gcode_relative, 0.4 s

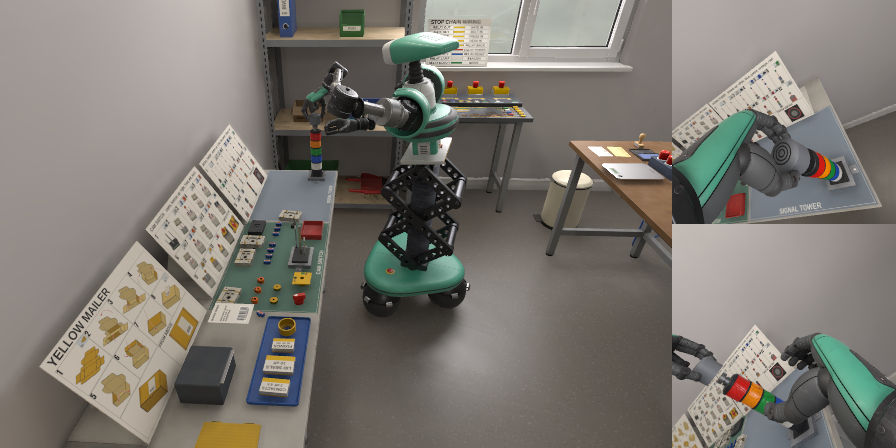R 435 8 196, 20 98 -2, 98 -20 1, 66, tips 15 6 124, 21 87 125, 4 87 125, -13 88 122, -28 90 109. L 465 161 305, 0 0 -100, -88 -48 0, 43, tips 15 -18 124, 24 -76 125, 6 -77 125, -10 -43 56, -22 -42 51. Base. Camera -272 1862 942, 30 -78 -55, -94 -35 -1

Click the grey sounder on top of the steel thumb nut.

T1 G91 G1 X0.0 Y0.0 Z0.0 A0.0 B0.0 C0.0 S65.8
T2 G91 G1 X0.4 Y0.1 Z-19.9 A0.7 B-0.4 C-0.1 S27.4
T2 M100 (thumb) 3.3 -16.4 -8.0
T2 M100 (index) -0.7 8.5 -2.5
T2 M100 (middle) -0.8 9.6 -3.8
